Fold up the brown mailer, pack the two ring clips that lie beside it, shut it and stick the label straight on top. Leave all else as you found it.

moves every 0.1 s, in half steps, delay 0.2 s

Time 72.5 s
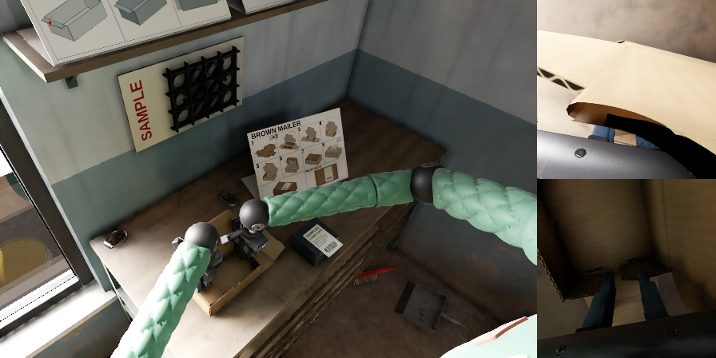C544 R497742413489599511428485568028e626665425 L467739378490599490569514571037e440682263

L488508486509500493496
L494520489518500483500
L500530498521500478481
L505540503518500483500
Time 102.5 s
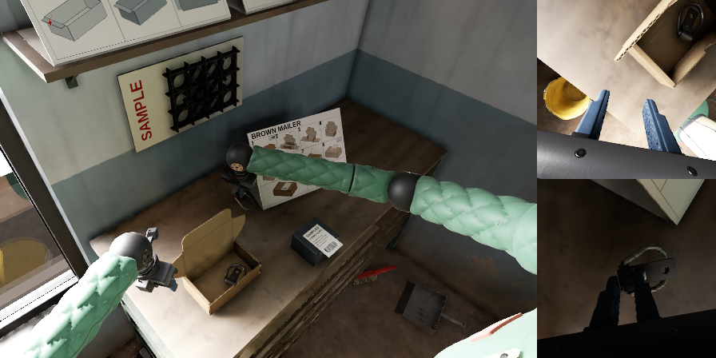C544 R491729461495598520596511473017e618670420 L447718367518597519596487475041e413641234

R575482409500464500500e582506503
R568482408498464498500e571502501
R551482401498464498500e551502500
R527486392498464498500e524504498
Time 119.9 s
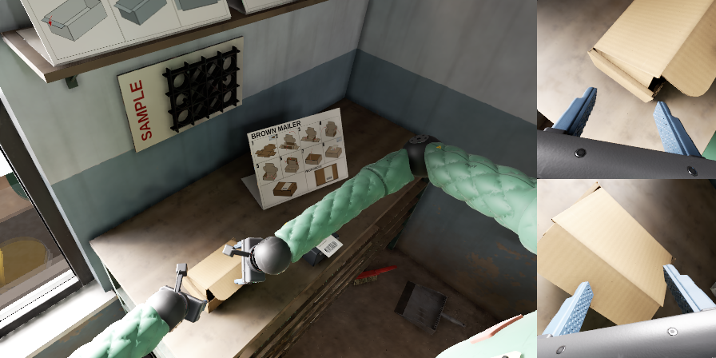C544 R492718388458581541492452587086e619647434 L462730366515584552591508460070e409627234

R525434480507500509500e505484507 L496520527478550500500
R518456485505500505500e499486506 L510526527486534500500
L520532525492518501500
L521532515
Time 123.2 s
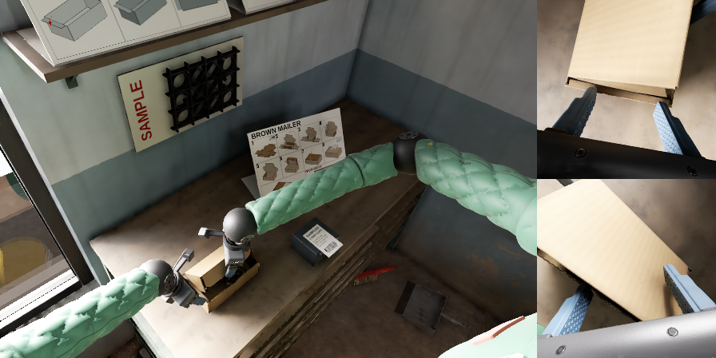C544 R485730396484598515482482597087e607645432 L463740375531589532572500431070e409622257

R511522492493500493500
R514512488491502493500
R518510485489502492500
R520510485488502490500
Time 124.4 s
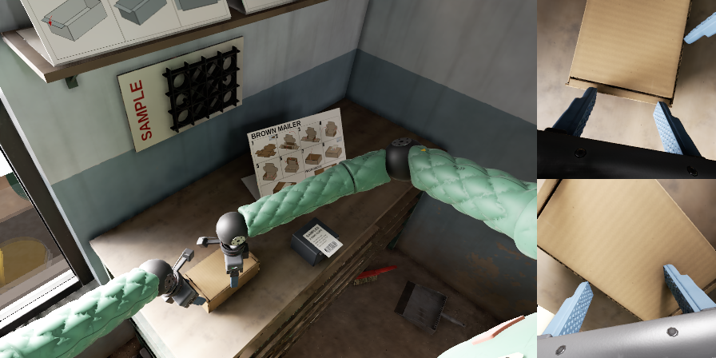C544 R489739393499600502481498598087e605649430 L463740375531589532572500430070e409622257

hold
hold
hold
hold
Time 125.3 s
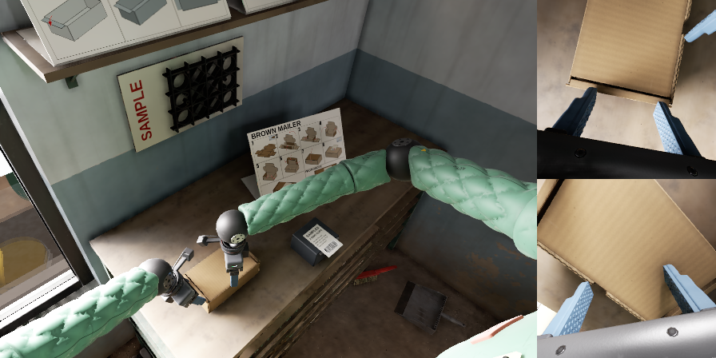C544 R488737393498600501481499598086e606647431 L462737375531589532572500430070e408619255

R559446505511492504460 L507462495
R585470513515486508461 L502476500496500499500
R602488518520482509500 L497480505494498499500
R610500519520482509500e596480519 L493482507490494500500
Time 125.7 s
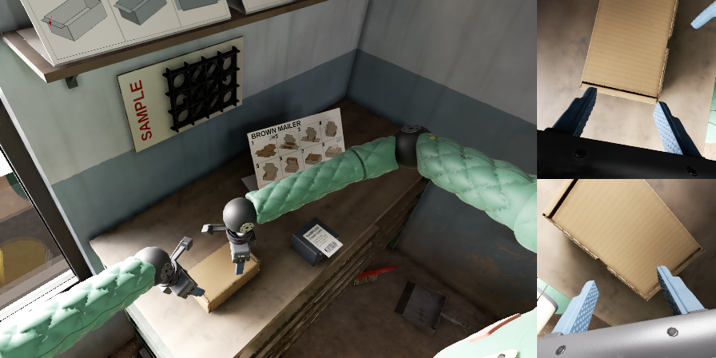C544 R496723394495600507477492597050e616639436 L463726374531589532572501430070e407615253

R610502517520482511500e598480515 L491484507488494500500
R612502517522480511500 L487484508488494498500e503490532
R610502517522480511500 L487486506488494498500
R612500517522480511500 L485486506486494498500
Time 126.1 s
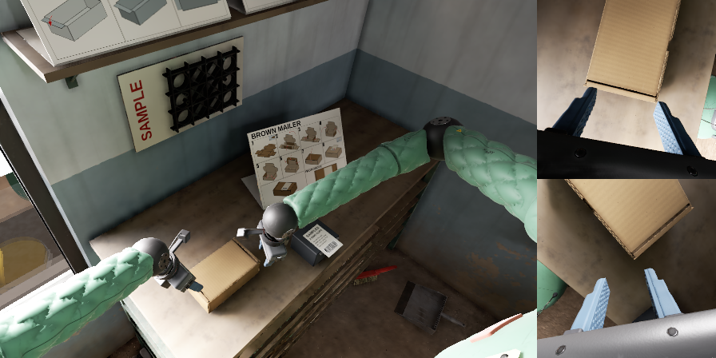C544 R518723398486597520466476591044e638635439 L461722376530591527574495433070e407612256

R614502516522482511500 L487488508486494498500
R612502517522482511500 L485488510488494500500
R610504519522482509500e619480483 L487490508488494500500
R608502517522480509500e616478476 L489492508488494500500
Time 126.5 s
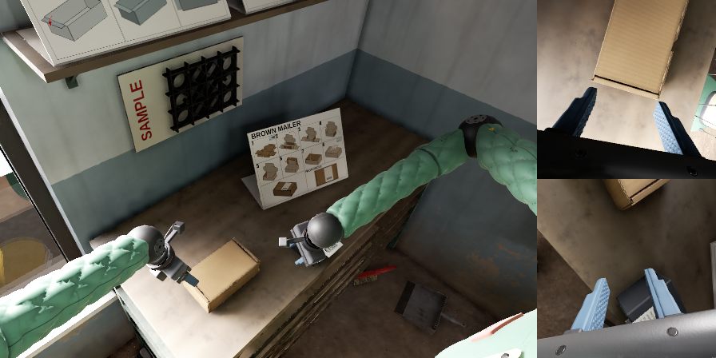C544 R544723402473590534455458579044e664632437 L457720378531593519577487438070e408610260

R606502518522480511500e623476468 L489492506490494500500
R606502516520482511500e623474460 L488492504490496500500
R599502513518484509500e615474457 L486492504492496499500
R583500511515486508500e591474461 L489492506492496499500
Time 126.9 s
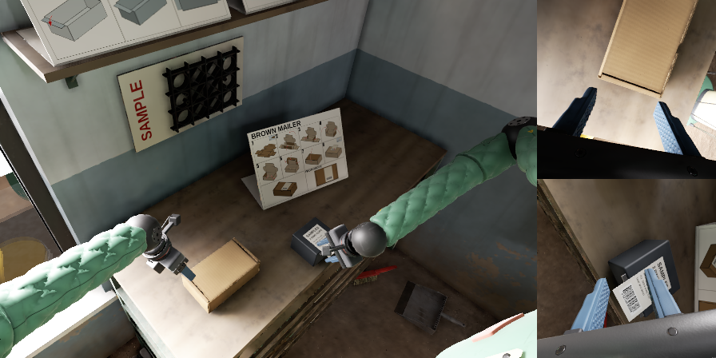C544 R563724405463583541449445566044e691627430 L455719379531594513579482442070e408609263

R562500508513490506500 L490496504494496499500
R535498505509494505500 L492496503496498499500
hold
hold
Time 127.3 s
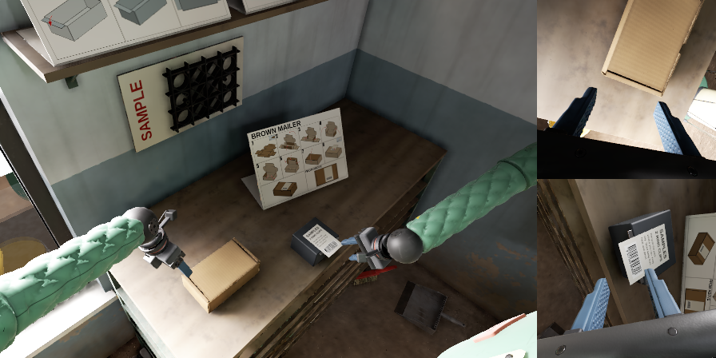C544 R579724408455576546447435555044e707622423 L452718381531595509581479445070e409608266

R500498498 L499498496
hold
hold
L501496494
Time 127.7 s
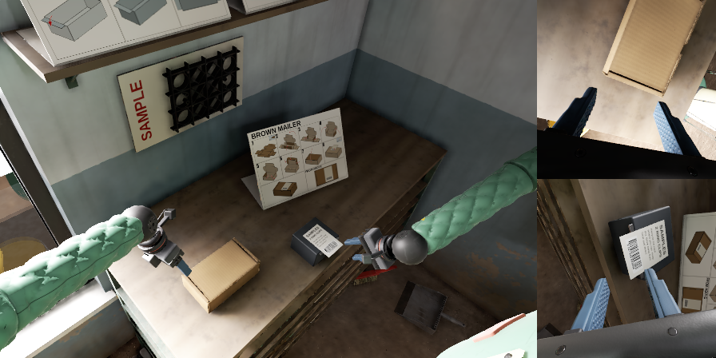C544 R579724408455576546447435555044e708622423 L452718381531595508580478445070e409608266

R499498496 L501496492
hold
hold
hold
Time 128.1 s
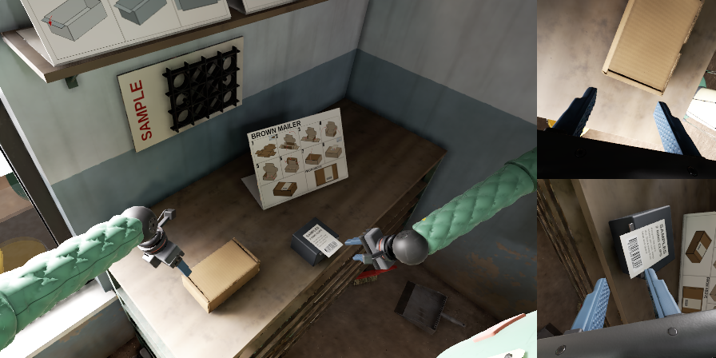C544 R580724408455576546447435555044e707622423 L452717380531595508580478445070e408608265

R489514508505500505500 L500498498
R479532518509498509500
R473544522514498512500
R470538525514500512500
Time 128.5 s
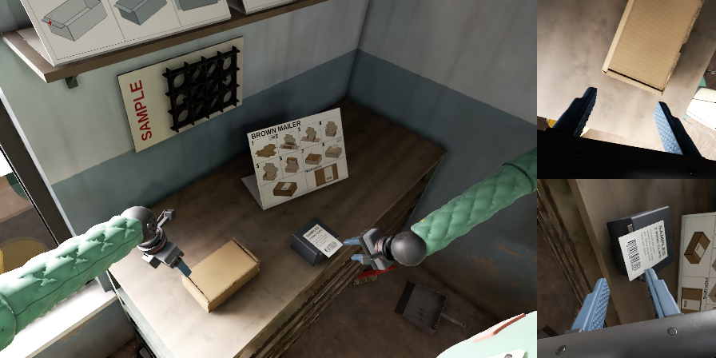C544 R577728410452573548449432552044e705625423 L452717380531595508581478445070e408608265

R466528530512500510500
R461516535509500509500e460520516
R468506529
R479500518502500502482
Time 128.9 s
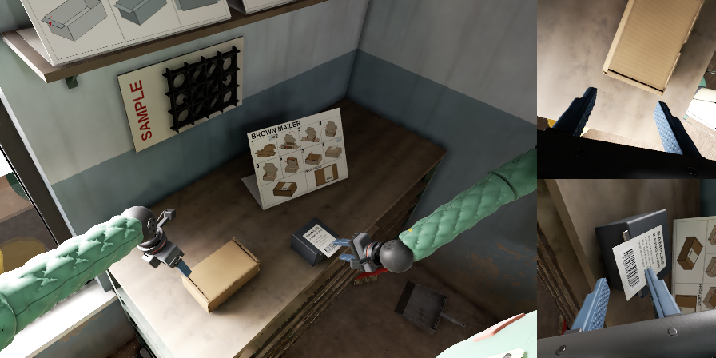C544 R570735416447565554454424546044e699632425 L452718380531595508580478445070e408608265

R493494505
R502490498500500500470
R500486500
R498492500
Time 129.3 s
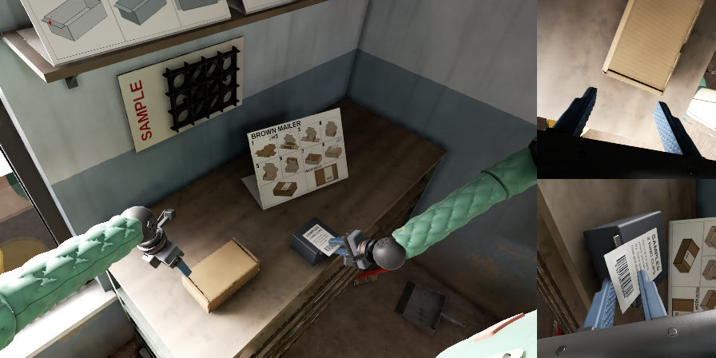C544 R568734419447565555455424546014e698631425 L453717380531595508580478445070e408608265

hold
R501496496
R501496494500500500486
hold
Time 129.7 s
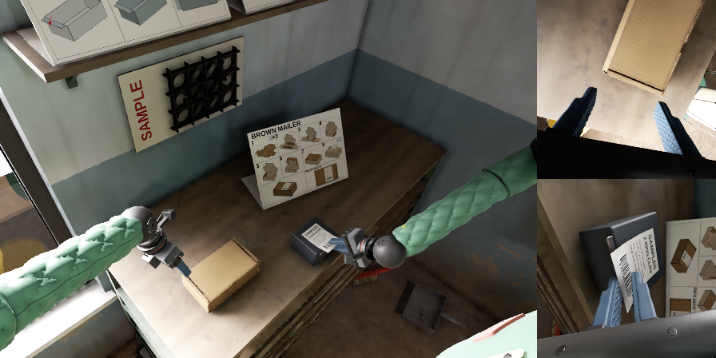C544 R568733419446565554454424546014e698631425 L452718381531595508580478445070e408608265

R502494498
R500486500
R496472503
R491452507503500504500
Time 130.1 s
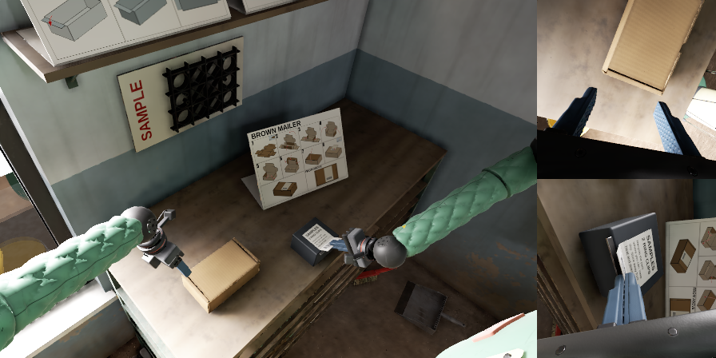C544 R568732419446565554455424546000e699631425 L452717380531595508580478445070e408608265

R487438510507500507500
R491430506509500509500e507478503
R494434501512500510500
R498458500509500509500
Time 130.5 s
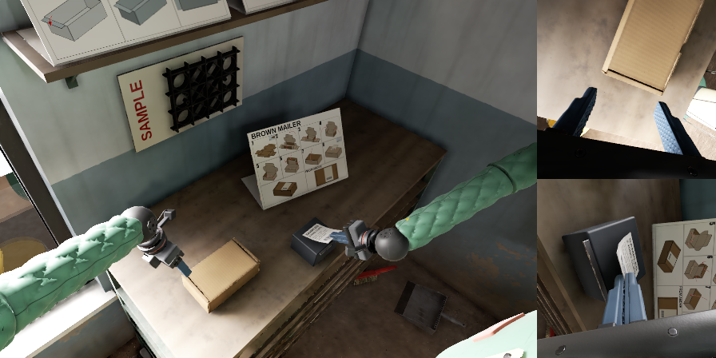C544 R566719421444560557458420542000e701627425 L452717380531595508580478445070e408608265

R500482498
hold
hold
hold
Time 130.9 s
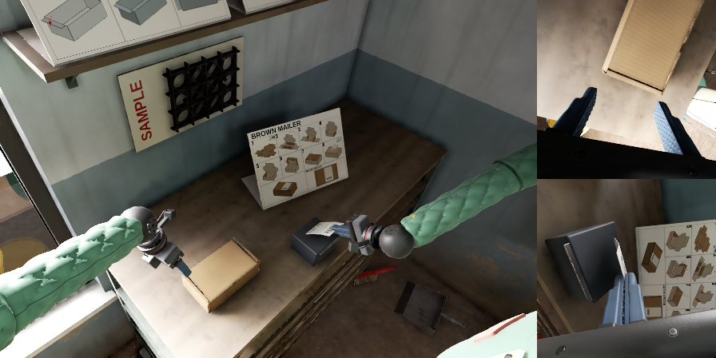C544 R566716421442556559461417540000e703626424 L452717380531595508580478445070e408608265

hold
hold
R498498498
hold
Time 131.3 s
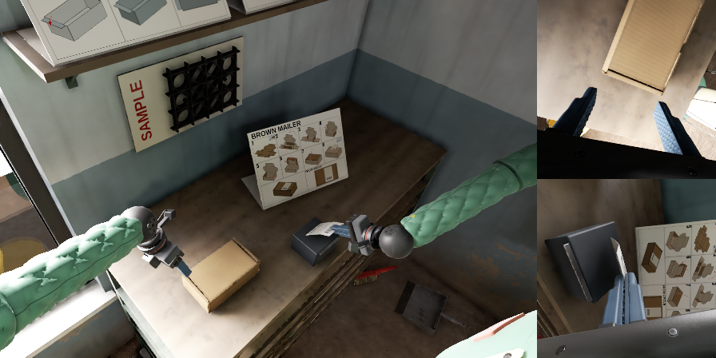C544 R566716421442556559461417540000e703626424 L452718380531595508580478445070e408608265

hold
hold
R463498484
R424498468502500502500e412538534
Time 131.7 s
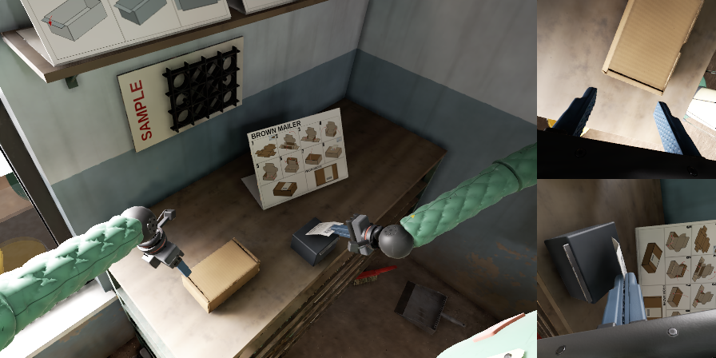C544 R566716421442556559461417540000e703626424 L452718380531595508580478445070e408608265

R398500459e387552538
R392502458503500504500e378552534
R392500456505498503500e373552526
R391498455e372550520
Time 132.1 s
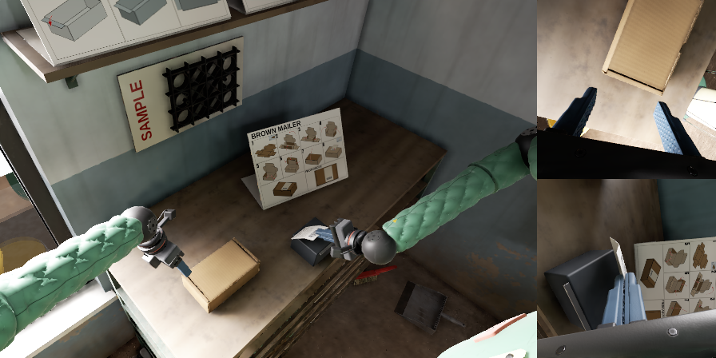C544 R547717415441554560462416539000e684635431 L452718380531595508580478445070e408608265

R391500455502500502500e373550514
R394500456503500504500e376546508
R394500456503500504500e377542501
R396500458503500504500e380540495
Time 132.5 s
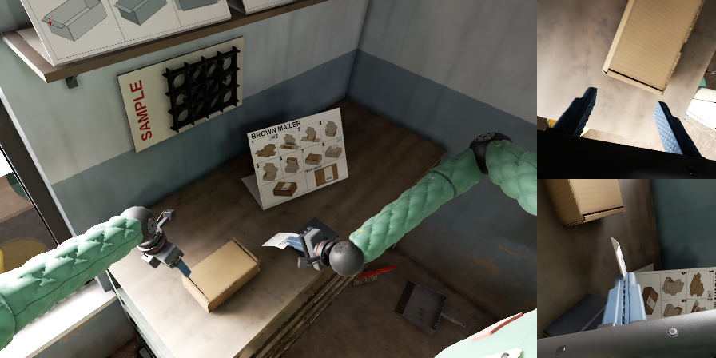C544 R524717406440552560463415537000e658645434 L452718380531595508580478445070e408608265

R394500458503500504500e381536491
R394502458503498504500e384534486
R396500458505498503500e388530481
R405502463e397528478
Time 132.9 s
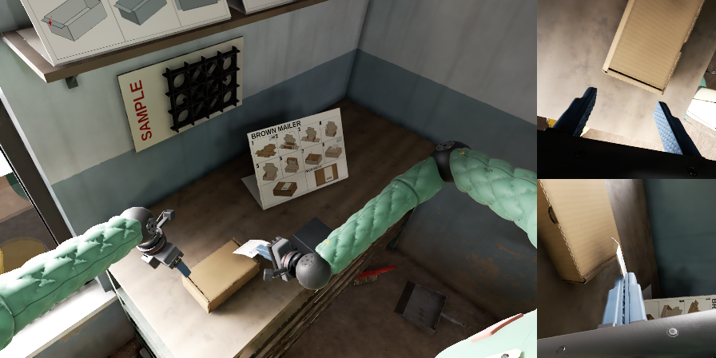C544 R502718398438549561465413535000e634653432 L452718380531595508580478445070e408608265

R424506470503500504500e415524477
R446512476
R474508488
hold
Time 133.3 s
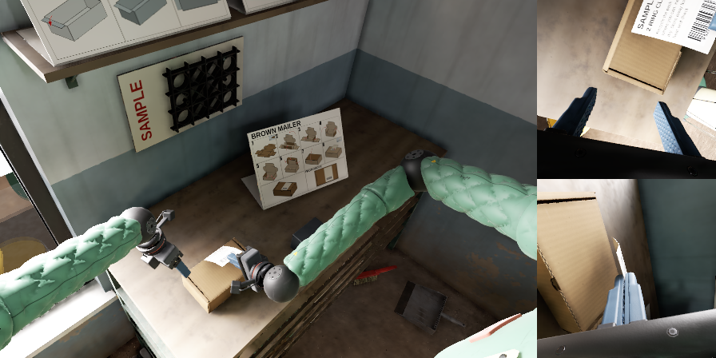C544 R484720391437547562466412533000e617658428 L452718380531595509580478445070e408608265

hold
hold
hold
R502498498
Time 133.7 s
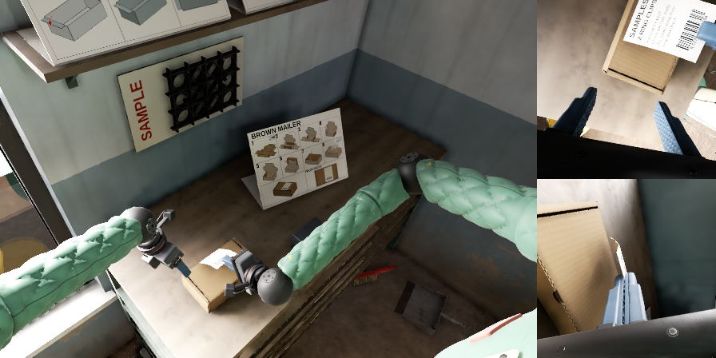C544 R484720391437547562467412533000e616659427 L452718380531595508580478445070e408608265

R504498497
R504498499
hold
hold
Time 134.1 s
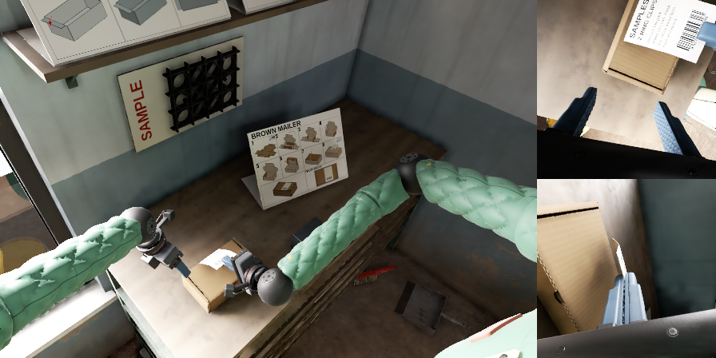C544 R483721391437547562466412533000e616659427 L452718380531595509580478445070e408608265

R514516498 L521506517500504500460
R521534495 L538518536498508498460e519524566
R521546493 L553526552497510496460e525530583
R513542494 L556528558499512496460e530538584
R509538493 L557532556499512496460e534546584
